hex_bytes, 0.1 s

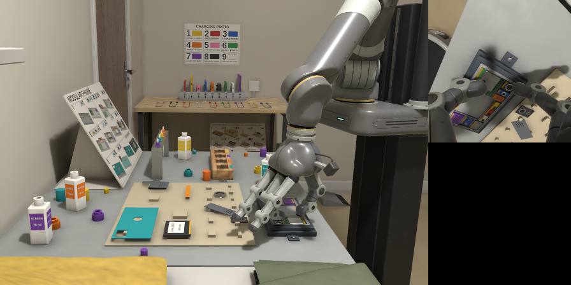R 174 369 885, -6 100 2, -84 -4 -54, 38, tips 0 -31 157, 30 125 157, 0 30 160, -30 122 159. Camera 407, 0 23 97, 100 -2 0

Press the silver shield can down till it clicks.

80A82C81B7E4828737BFD800800800800800800800800800800800800
